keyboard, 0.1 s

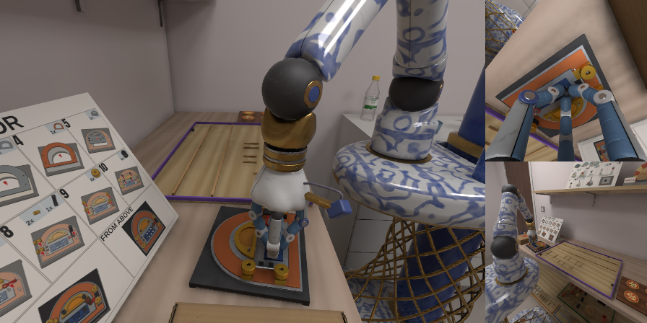R 56 302 322, -2 100 0, -95 -2 -30, 9, tips 0 -12 146, 11 7 146, -11 6 146. Base. Camera 348, 0 42 91, 100 -1 0

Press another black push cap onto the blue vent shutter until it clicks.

> f2 x9
